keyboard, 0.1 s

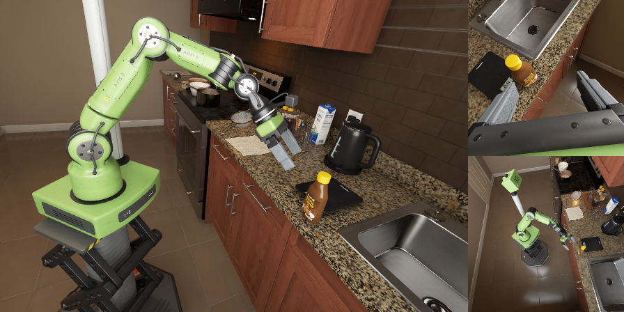R 194 282 553, 65 70 -29, -40 0 -91, 94. Camera 1437, 6 48 88, 99 -12 0

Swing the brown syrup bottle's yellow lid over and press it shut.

esc
